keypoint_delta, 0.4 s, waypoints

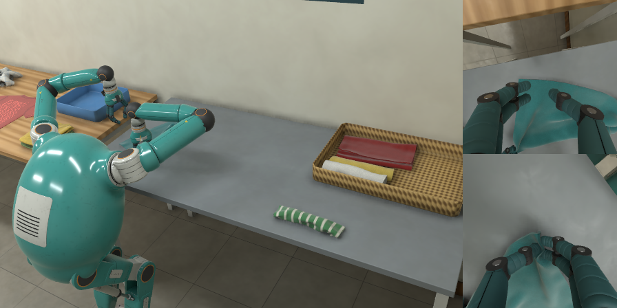R -479 1112 1652, 0 100 0, -97 0 -26, 0, tips 0 -7 142, 12 8 145, -12 7 144. L -620 1035 1890, 4 100 6, 69 -8 72, 27, tips 0 23 145, 12 -22 146, -12 -22 147. Base. Camera 1153, -5 56 82, 100 10 0

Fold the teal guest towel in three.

R500500500t500517491i500486493m500486493 L500549459498504489488499486t500500500i500500500m500500500 B500500500
